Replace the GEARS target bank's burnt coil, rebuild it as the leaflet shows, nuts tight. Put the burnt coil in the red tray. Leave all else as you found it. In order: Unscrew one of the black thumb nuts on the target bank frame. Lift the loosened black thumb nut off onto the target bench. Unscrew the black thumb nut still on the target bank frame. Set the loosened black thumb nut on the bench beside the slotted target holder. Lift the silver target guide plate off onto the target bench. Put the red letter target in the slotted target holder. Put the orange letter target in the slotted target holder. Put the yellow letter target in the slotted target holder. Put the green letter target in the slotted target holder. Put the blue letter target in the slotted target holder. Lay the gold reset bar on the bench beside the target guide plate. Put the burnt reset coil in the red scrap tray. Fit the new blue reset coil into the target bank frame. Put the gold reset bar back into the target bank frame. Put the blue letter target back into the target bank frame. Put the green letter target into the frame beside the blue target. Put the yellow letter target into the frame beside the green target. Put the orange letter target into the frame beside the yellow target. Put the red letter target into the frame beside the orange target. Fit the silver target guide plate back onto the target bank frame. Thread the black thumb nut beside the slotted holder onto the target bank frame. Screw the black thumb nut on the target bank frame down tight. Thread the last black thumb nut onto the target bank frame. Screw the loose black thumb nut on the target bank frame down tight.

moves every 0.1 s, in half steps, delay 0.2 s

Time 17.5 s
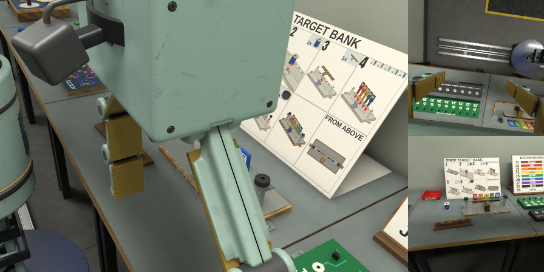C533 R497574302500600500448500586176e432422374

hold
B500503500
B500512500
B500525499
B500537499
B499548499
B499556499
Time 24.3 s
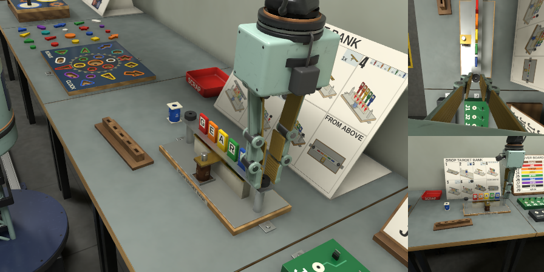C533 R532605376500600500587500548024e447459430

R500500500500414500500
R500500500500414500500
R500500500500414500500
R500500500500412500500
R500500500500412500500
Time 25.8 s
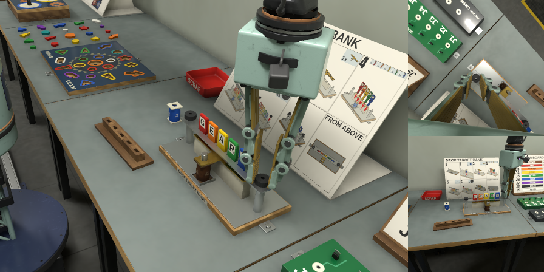C533 R532605376500600500405500530024e446459430

R500500500500414500500
R501500502500414500500
R501500502500412500500
R501500502500414500500
R500500500500442500500
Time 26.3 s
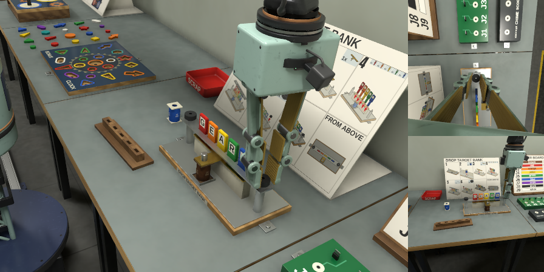C533 R532605376500600500410500455024e446459430

R500500500500476500500
hold
hold
R501500502500500500510
R501500502500500500507
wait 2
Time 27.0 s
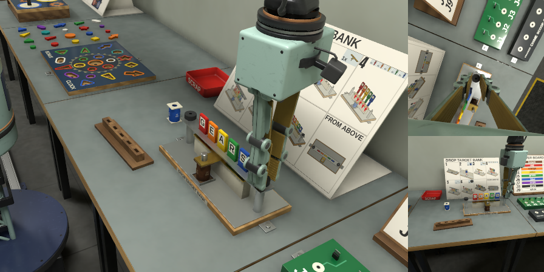C533 R532605376500600500431500428024e446459430

hold
hold
R499500498500512500500
R499500498500544500500
R500500500500572500500
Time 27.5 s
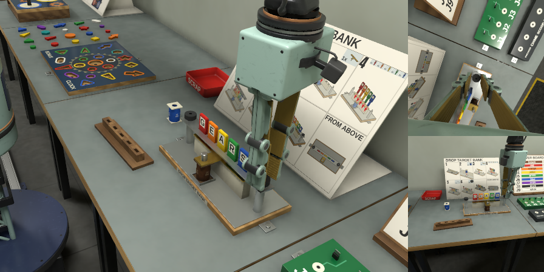C533 R532605377500600500430500428032e446459430

R500500500500586500500
R500500500500588500500
R500500500500586500500
R500500500500586500500
R500500500500586500500
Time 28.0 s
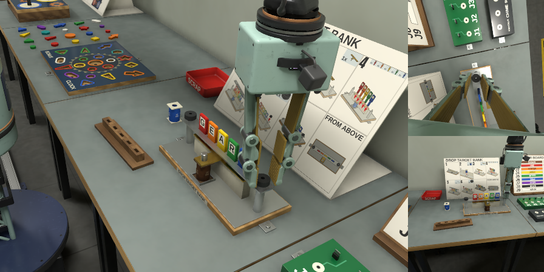C533 R532605376500600500401500487032e446459430

R500500500500586500500
R500500500500586500500
R500500500500586500500
R500500500500586500500
R500500500501586502500
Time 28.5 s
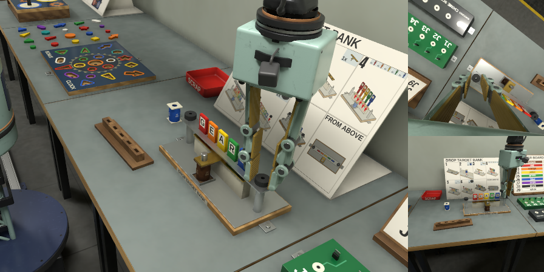C533 R532605376500600500420500560032e446459430

R500500500501586502500
R500502500500586500500
R501500502500586500500
R500500500500586500500
R500500500500586500500
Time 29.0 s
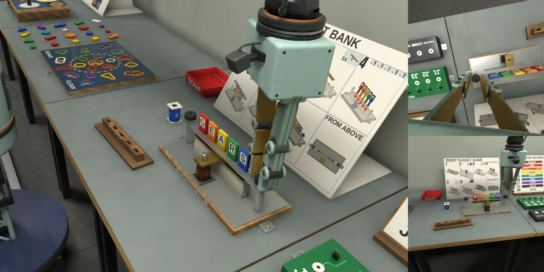C533 R532605376500600500484500599032e446459430

R500500500500586500500
R500498500500586500500
R500500500500586500500
R500500500500588500500
R500500500500588500500
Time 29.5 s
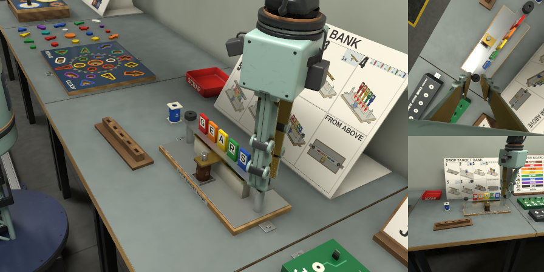C533 R532605376500600500558500582032e446459430

R500500500500586500500
R500500500500586500500
R500500500500586500500
R500500500500586500500
R500500500500586500500
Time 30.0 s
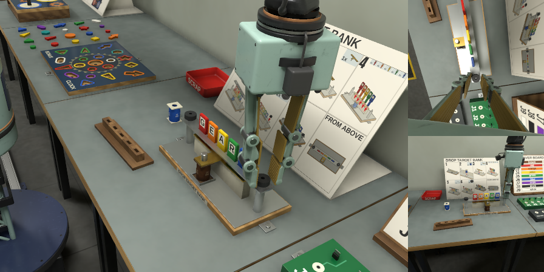C533 R532605376500600500599500517032e446459430

R500500500500586500500
R500500500500586500500
R500500500500586500500
R500500500500586500500
R500500500500586500500
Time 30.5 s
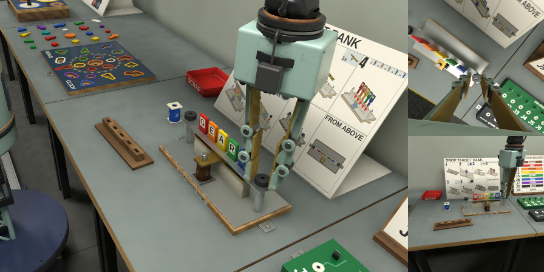C533 R532605376500600500582500443032e446459430

R500500500500586500500
R500500500500586500500
R500500500500586500500
R500500500500586500500
R500500500500586500500
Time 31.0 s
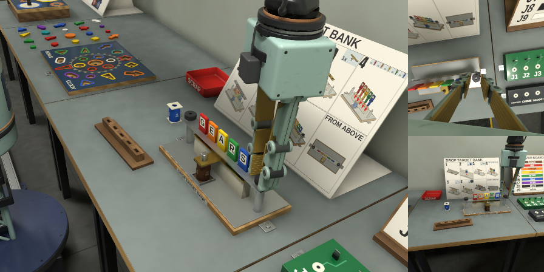C533 R532605376500600500519500402032e446459430

R500500500500568500500
R500500500500534500500
hold
hold
R500500500500498500468
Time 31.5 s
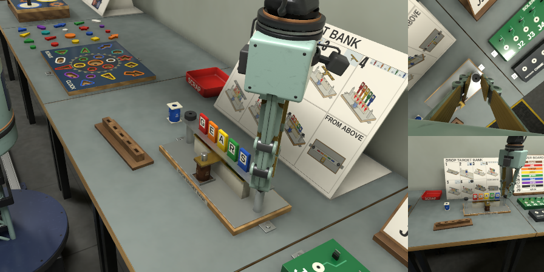C533 R532605376500600500465500406032e446459430

hold
hold
hold
hold
hold
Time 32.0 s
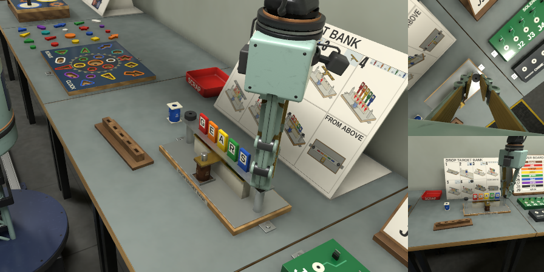C533 R532605376500600500466500406025e446459430

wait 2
R500500500500466500500
R500500500500432500500
R500500500500414500500
R500500500500414500500
R500500500500414500500
